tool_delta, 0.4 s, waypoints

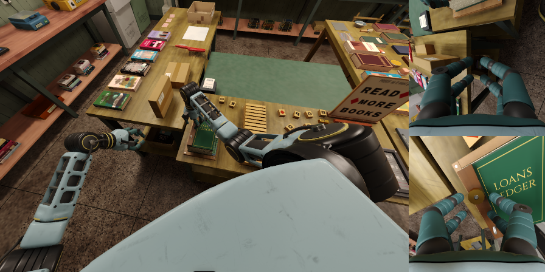R -60 622 444, 0 100 0, 80 0 -60, 42, tips 19 -29 131, 19 29 131, -19 28 131, -19 -28 131. L -300 551 304, 33 80 51, -14 57 -81, 11, tips 19 13 131, 19 -14 131, -19 -14 131, -19 14 131. Base. Head -30 60. Camera 739, 0 87 50, 100 0 0

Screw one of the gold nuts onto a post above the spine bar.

R503507496500500449501t500499500i500500500m500500500r500500500 L500500500500500500501t500500500i500500500m500500500r500500500 B500500500
